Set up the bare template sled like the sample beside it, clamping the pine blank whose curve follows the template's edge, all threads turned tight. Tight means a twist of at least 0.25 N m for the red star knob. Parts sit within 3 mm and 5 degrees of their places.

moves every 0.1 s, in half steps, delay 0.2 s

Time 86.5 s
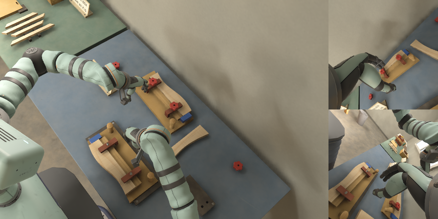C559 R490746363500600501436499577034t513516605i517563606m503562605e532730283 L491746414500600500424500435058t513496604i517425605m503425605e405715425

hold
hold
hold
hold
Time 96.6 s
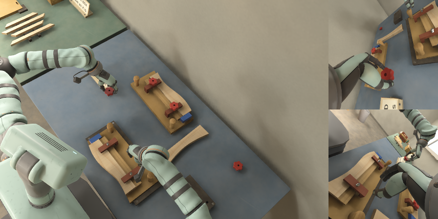C559 R491779362500600501436499577034t513516605i517563606m503562605e547744285 L460776435499600501405499531022t513486604i514439605m505462553e368733428

L502498372497580501500
L502498370497582501500
L501500374497580501500
L499510393498568499500
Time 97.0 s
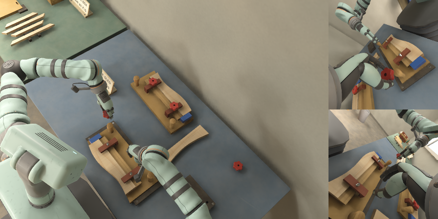C559 R491779363500600501436499577034t513516605i517563606m503562605e547744285 L460776407499600501440499580022t513486604i514439605m505462553e375739431

L499522417498552499500
L500532450497530501500
L501534478499512502500
L499526493500504500500t502487498i500512498
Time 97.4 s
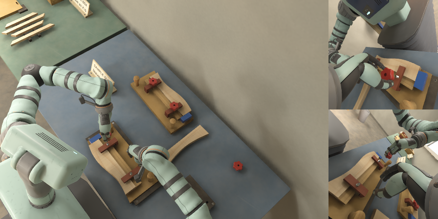C559 R491779362500600501436499577034t513516605i517563606m503562605e547744285 L461780387499600501481499598022t513486604i514439605m505462553e391747433

L497514497t502492499i500508499
L498508499t502493499i500506499
L499504497m500500501
L499502497t500493499
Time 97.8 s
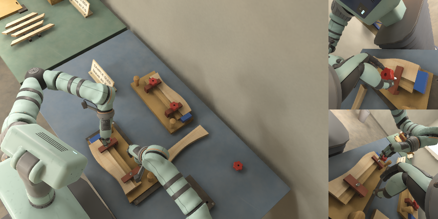C559 R491779362500600501436499577034t513516605i517563606m503562605e547744285 L460786385499600501484499599023t514486605i513439606m505462553e393752432

hold
hold
hold
hold
hold
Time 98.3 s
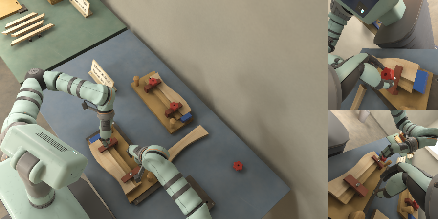C559 R491779362500600501436499577034t513516605i517563606m503562605e547744285 L460787385499600501484499599023t514486604i513438605m505462554e392752432

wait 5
L498500499
hold
hold
hold
L501500498
L501504498
L501508498
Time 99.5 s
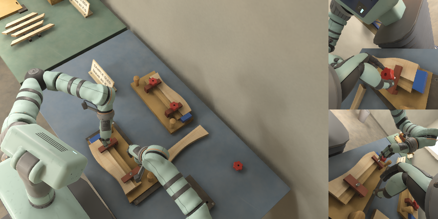C559 R491779362500600501436499577034t513516605i517563606m503562605e547744285 L460787386499600501484499599023t514486604i513438605m505462554e392752432

L499508497t499493499i501508499
L499504497
L499502497
hold
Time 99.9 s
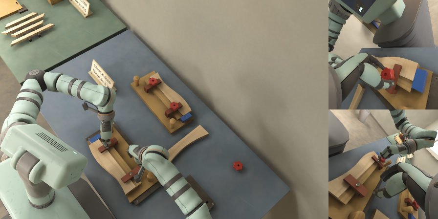C559 R491779362500600501436499577034t513516605i517563606m503562605e547744285 L461789386499600501484499599023t513486604i513438605m505462554e392754432

hold
hold
hold
hold
L499500497
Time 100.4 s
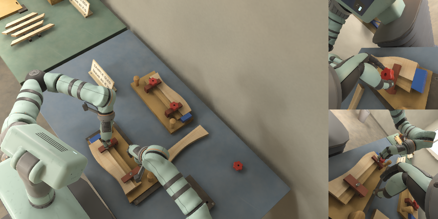C559 R491779362500600501436499577034t513516605i517563606m503562605e547744285 L461790385499600501484499599023t513486604i513439606m505462554e392754432

L499502497
L499502497
L500502500
hold
Lt500492499
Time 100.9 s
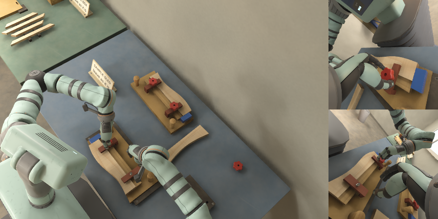C559 R491779362500600501436499577034t513516605i517563606m503562605e547744285 L460791385499600500484499599023t513487604i513439606m505462554e392755431

Lt501490499i501510498
Lt501489498i501511497
Lt501487498i501513497m500500499
Rt500498500i500504500m500497498 L499500497
Rt499490501i498512501m500486489 Lt500488498
Rt500480500i497519500m501475473
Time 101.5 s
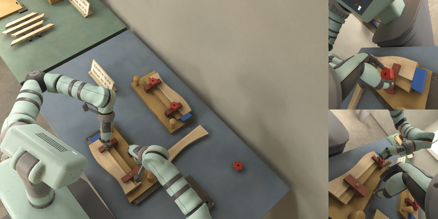C559 R491779362500600501436499577034t513516605i517563606m503562605e547744285 L461791385499600500484499599023t513486604i513439605m505462553e392755431

Rt500477498i496519498m502479465
Rt500482497i497515497m501488470
Rm501498483
Rt500496499m500499493
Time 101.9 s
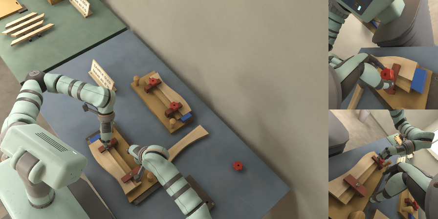C559 R491779362500600501436499577055t513494604i514585605m505537570e547744285 L460791385499600500484499599023t513486604i513439605m505462553e392755431

Rm500500497
hold
Lt501486498i502514497
Lt501484497i502515496
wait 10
R524498500500510500500t500510501i499490501 L500498500t501491499i501508499
R556498501500524500500 Lt500499500i500501500
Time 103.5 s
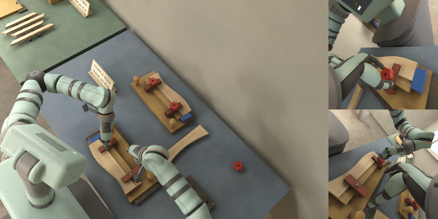C559 R491779362500600501436499577061t512489603i513589604m505537563e547744285 L460791385499600501484499599022t513486604i513440605m505462553e392755431

R589498502500538500500i500491501 L501496498t500501500i500499500
R611498505500548500500t500506500i500494500 L499494497t500502500i500499500
R620498505500552500500t500504501i500495501 L499482497t500502500i500499500
R623498504500552500500t500510501i500489501m500500498 L500464500500498500500t500503500i500498500
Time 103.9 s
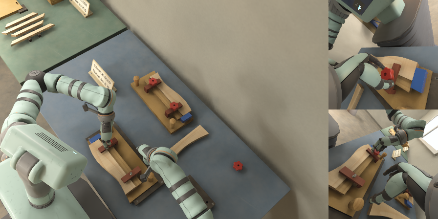C559 R502779363500600501450499587047t513499604i512579605m505537563e548743279 L461791385499600501484499599024t513487604i513438605m505462553e392755432

R623498504500552500500t500502500i500499500m501500500 L499448508500490500500t500506500i500493500m500501503
R624498506499552497500m501500500 L496444518500478500500t500504500m500501506
R624496506499552497500m500500501 L495456537500456500500t500502500m500502506
R622496506501554498500t500499500 L493474556500436500500m500501506
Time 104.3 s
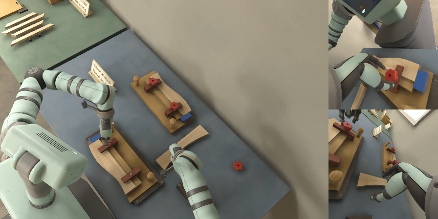C559 R533779365499600500492500600036t513505605i512572606m505537562e549740269 L461782387499600501479499598031t513491604i513433605m505463554e390748433

R621498507501554498500 L492484564498428499500m500500504
R621498507499552497500 L492488564501426498500m500499503
R622498506499552497500 L493490565501426498500
R623500504501552498500 L494490563501428498500
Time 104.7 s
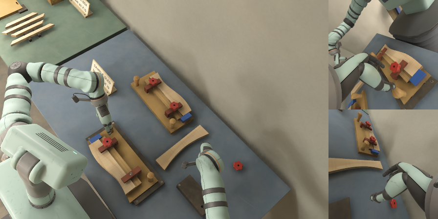C559 R557779366499600500527500596040t513503605i512575605m505537562e549739270 L460777397499600500441500581033t513492604i513430605m505464561e378741432

R620512505501552498500 L494492554502438501500
R611526507501548498500 L494492543500450500500
R576548505501534498500 L497494531501462498500
R540562502500520496500 L497494523503472499500
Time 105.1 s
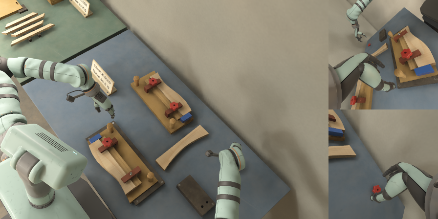C559 R584781367498600500562501579040t513504605i512575605m505537562e549739278 L459776411499600500408500540033t513492604i513430605m505463562e366731428

R515558500 L496496509502486501500
R501542498 L498496499500496500500
R498522499 L499496497
R498506499500500500500
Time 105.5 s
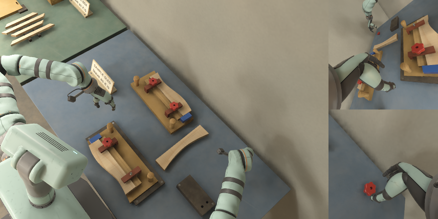C559 R596793368499600500574501567040t513504605i512575605m505537563e547745285 L458775417500600500402500519033t513492604i513430605m505463562e363726426

hold
hold
hold
R497504497t500504500i500494500
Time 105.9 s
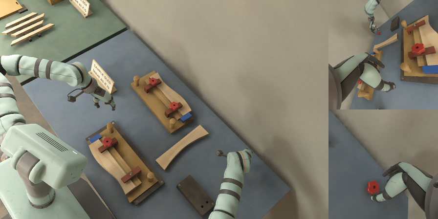C559 R596796368499600500574501567040t513504605i512575605m505537563e546746286 L458775417500600500402500519033t513492604i513430605m505463562e363726426

R496512494
R496516494500502500500i500494500
R497518497t500503500i500494500
R497520497t500503500i500495500
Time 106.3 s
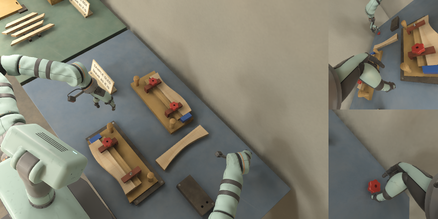C559 R595798368500600500575501567034t513507605i512570605m505537563e546747285 L458775417500600500402500519033t513492604i513430605m505463562e363726426

R497520497t500503500i500495500
R497516497t500503500i500495500
R499508497t500504500i500495500
R499502497t500504500i500495500
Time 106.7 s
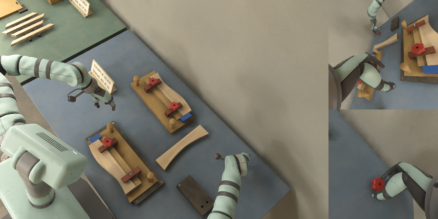C559 R595803368499600500575501566028t512510605i512564605m505537562e546749286 L458775417500600500402500519033t513492604i513430605m505463562e363726426

Rt500501500i500495500
Rt500503500i500497500
Rt500508499i501493499m500500498
Rt501514498i502489497m500500497
Rt501514498i502488497
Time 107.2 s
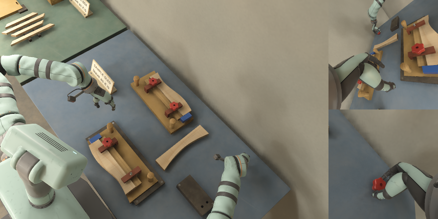C559 R595804368500600500575501566025t512511605i512560605m505537562e546750286 L458775417500600500402500519033t513492604i513430605m505463562e363726426

Rt501516497i501485496m500500497
Rm500500497
hold
Rt501516497i502485496m500500497
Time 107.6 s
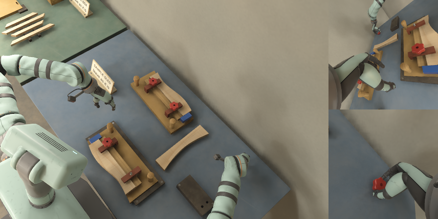C559 R595804368499600500575501566023t513513604i513559605m505537559e546750286 L458775417500600500402500519033t513492604i513430605m505463562e363726426

R499494497
R498484499m500500498
R498470499m500500498
R499458497
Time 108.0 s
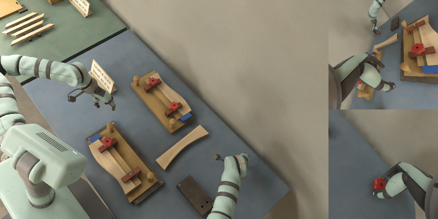C559 R595804368499600500575501566022t513513604i512559605m505537556e546750286 L458775417500600500402500519033t513492604i513430605m505463562e363726426

R497454497
R497470497i503485496m500501498
R499488497
hold
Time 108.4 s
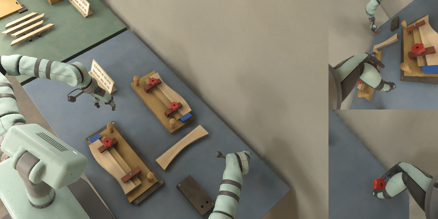C559 R595796368500600500575500566022t513513604i512559605m505537554e547746284 L458775417500600500402500519033t513492604i513430605m505463562e363726426

hold
R499492497 L499492497
R499478497503500499500e494490504 L497480497e502496501
R497462497e486482507 L497466497503500499500e500486500
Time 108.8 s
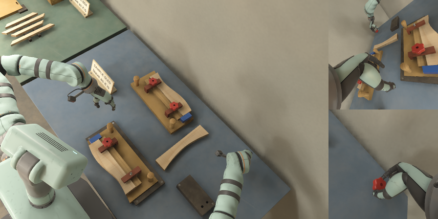C559 R595796368499600500575501566023t513513604i513559605m505538552e547746285 L458775417500600500402500519033t513492604i513430605m505463562e363726426

R497450497501500498500e479474513 L497454497e501476498
R497446497e478470516 L495448496e503472499
R496446498e479468517 L496448498e503472499
R496458498e480468515 L500458500e503476499
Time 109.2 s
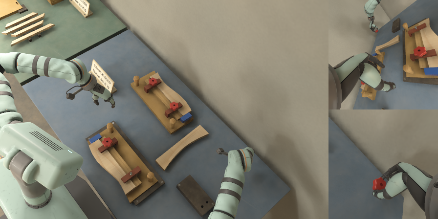C559 R595787368501600501575499566023t513513604i513559605m505538552e543740285 L458767417500600501402500519033t513492604i513430605m505463562e362720425

R499464497e480468515 L501462498e504476500
R501460498e479464517 L501458498e503472499
R499458497e479464517 L498456499e503470499
R497460497e481464518 L499460497e503472499
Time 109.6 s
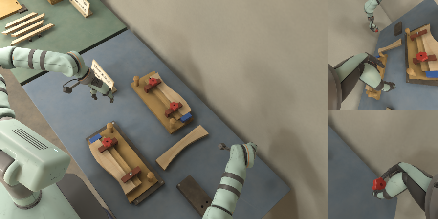C559 R595778368500600501575499566023t513513604i513559605m505538552e540735287 L458758417500600501402500519033t513492604i513430605m505463562e362715424

R499462497e481464518 L499462497e503472499
R499464497e480464520 L499462497e503470499
R499462497e480462522 L501460498e505468498
R499464497e477462523 L500462500e505468498
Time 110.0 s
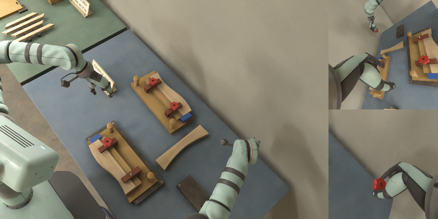C559 R595769368500600501575499566023t513513604i513559605m505538552e537726290 L458750417500600501402500519033t513492604i513430605m505463562e362707424

R497476497e479468523 L499474497500500500500e504474500
Re486486518 L499488497
hold
R499500497 L501498498
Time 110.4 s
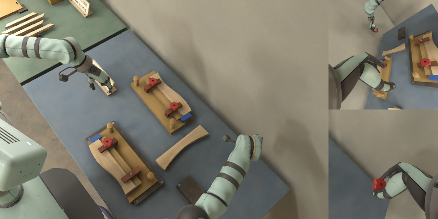C559 R595763368500600501575499566023t513513604i513559605m505538552e532719294 L458742417500600501402500519033t513492604i513430605m505463562e362700423

R501494498500500500500
L499494497500500500500
R497494497t502516497
R483496495500492500500
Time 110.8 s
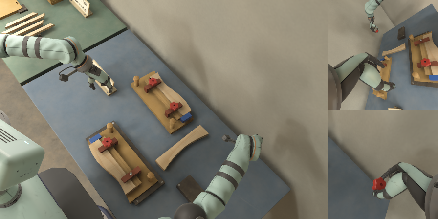C559 R595763368500600500575500566023t513513604i513559605m505538552e531719295 L458743417500600500402500519033t513492604i513430605m505463562e363700423

R466498492500480500500
R449500491500466500500
R431502489500454500500
R410506487499440502500
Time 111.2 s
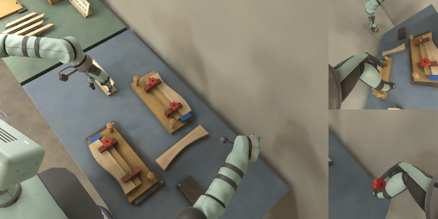C559 R592764368500600500570500571023t513513604i513559605m505538552e532721291 L458743417500600500402500519033t513492604i513430605m505463562e363700423

R392508483501428503500
R384508482501422503500
R383508483499420502500
R382510485499420502500
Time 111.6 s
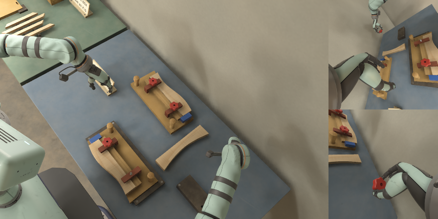C559 R573766365501600500533500594023t513513604i513559605m505538552e533730278 L458742417500600500402500519033t513492604i513430605m505463562e363700423

R382510485498420504500
R382510485498420504500
R382510485499420502500
R383508483499422502500
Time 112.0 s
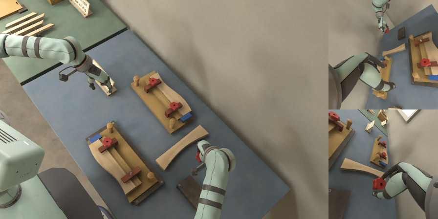C559 R547768362501600500474501597023t513513604i513559605m505538552e531736273 L458742417500600500402500519033t513492604i513430605m505463562e363700423

R383510483499422502500
R382510485499420502500
R382510485499420502500
R382510485499420502500
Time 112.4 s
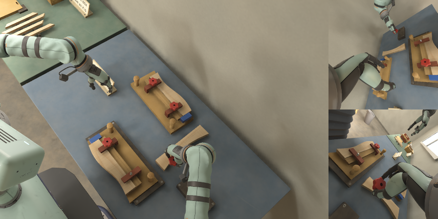C559 R522771359502600500425501566023t513513604i513559605m505538552e529739275 L458742417500600500402500519033t513492604i513430605m505463562e363700423

R383510483499422502500e476510555
R399518486499432502500e471514551
R422528490499446502500e470516544
R451532492499466502500
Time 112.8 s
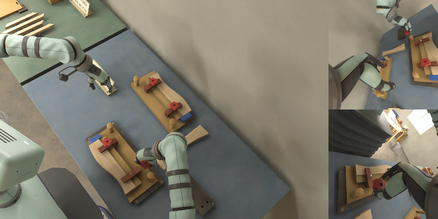C559 R496774356501600500401501512023t513513604i513559605m505538552e525741285 L458742417500600500402500519033t513492604i513430605m505463562e363700423

R479534493
R495526496500496500500
R499516497
R499510497
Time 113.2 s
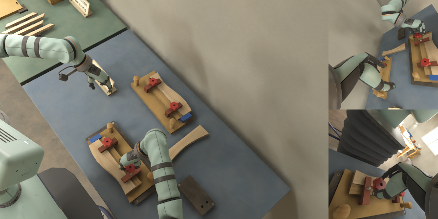C559 R485782355500600500401500485023t513513604i513559605m505538552e520745290 L458742417500600500402500519033t513492604i513430605m505463562e363700423

R499506497
R499502497
hold
R502498496
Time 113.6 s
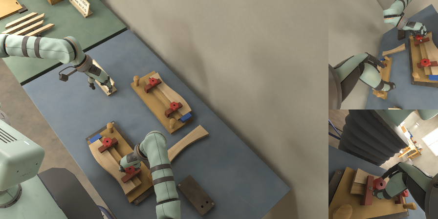C559 R485785355501600500401501484023t513513604i513559605m505538552e518746290 L458742417500600500402500519033t513492604i513430605m505463562e363700423

hold
hold
hold
hold
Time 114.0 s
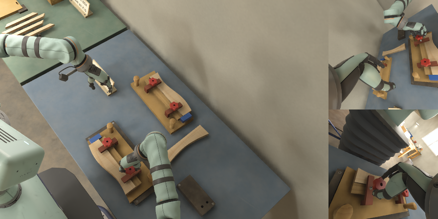C559 R485785355501600500401501484023t513513604i513559605m505538552e518746290 L458742417500600500402500519033t513492604i513430605m505463562e363700423

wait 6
R502504495
R502510495
R502510496
R500510496
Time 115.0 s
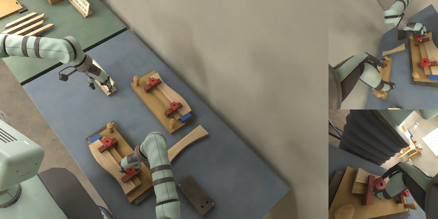C559 R485787354501600500401501484023t513513604i513559605m505538552e518747290 L458742417500600500402500519033t513492604i513430605m505463562e363700423

R500508496
R499506497
hold
hold
